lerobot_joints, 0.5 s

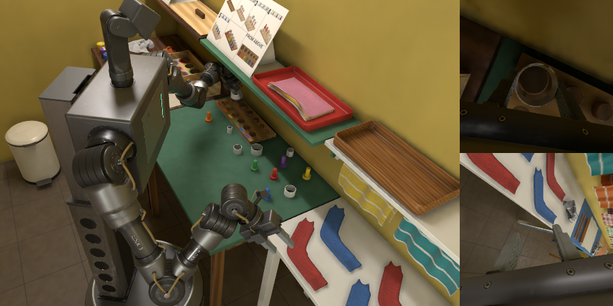R joints 24 17 -21 131 14 -108 -74, 549 -251 270, 69 -6 -72, 72 -6 69, 50. L joints 14 37 73 59 -34 -74 5, 317 857 63, 29 30 -91, 73 -68 0, 59. Torso joints 765. Base. Camera 435 -893 1155, -6 75 -66, 99 12 5
{"right_j1.pos": 23.5, "right_j2.pos": 17.0, "right_j3.pos": -21.0, "right_j4.pos": 131.0, "right_j5.pos": 14.0, "right_j6.pos": -107.9, "right_j7.pos": -74.0, "right_grip.pos": 46, "left_j1.pos": 13.9, "left_j2.pos": 37.4, "left_j3.pos": 73.0, "left_j4.pos": 58.8, "left_j5.pos": -34.4, "left_j6.pos": -74.1, "left_j7.pos": 5.0, "left_grip.pos": 54, "t1.pos": 765.0, "forward.pos": 0.0, "left.pos": 0.0, "turn_left.pos": 0.0}

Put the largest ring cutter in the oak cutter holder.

{"right_j1.pos": 23.5, "right_j2.pos": 17.0, "right_j3.pos": -21.1, "right_j4.pos": 131.0, "right_j5.pos": 14.0, "right_j6.pos": -107.9, "right_j7.pos": -73.9, "right_grip.pos": 46, "left_j1.pos": 13.2, "left_j2.pos": 38.4, "left_j3.pos": 71.0, "left_j4.pos": 54.6, "left_j5.pos": -32.1, "left_j6.pos": -70.0, "left_j7.pos": 4.3, "left_grip.pos": 52, "t1.pos": 765.0, "forward.pos": 0.0, "left.pos": 0.0, "turn_left.pos": 0.0}
